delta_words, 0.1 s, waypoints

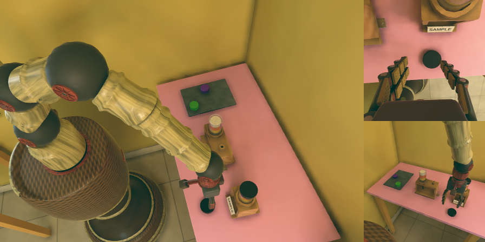R 13 950 266, -1 100 0, 21 0 -98, 74. Base. Camera 1035, -8 85 53, 100 9 0

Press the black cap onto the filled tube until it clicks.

R left 4 down 30 near 21 tipaway 0 B500500500
